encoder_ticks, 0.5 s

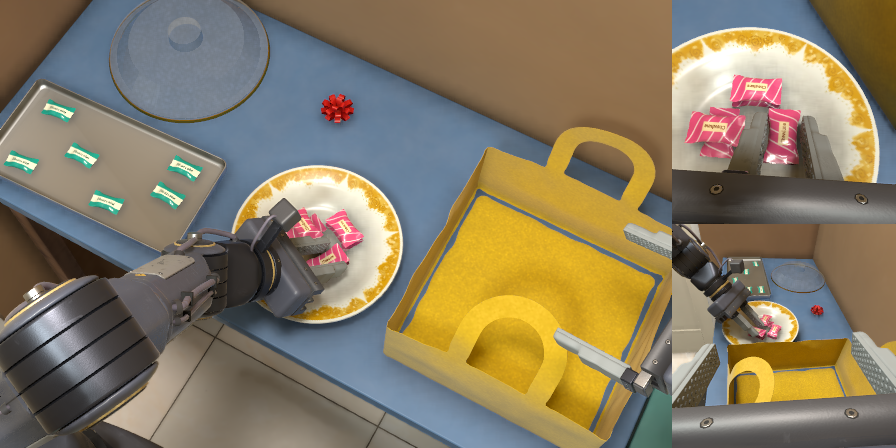R joints 28 25 13 72 42 93 66, 503 -233 289, 8 93 -37, 99 -1 17, 110. L joints -68 49 -59 132 -37 -31 -133, 464 57 39, 68 -26 -69, -36 -93 0, 27. Torso joints 360. Camera 98 -222 1124, 34 25 -91, 58 -81 0
2372,2332,2200,2864,2525,3110,2799,110,1275,2611,1374,3548,1622,1700,531,27,360

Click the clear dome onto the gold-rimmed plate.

2372,2332,2200,2864,2526,3110,2799,110,1271,2602,1371,3551,1618,1705,532,35,360
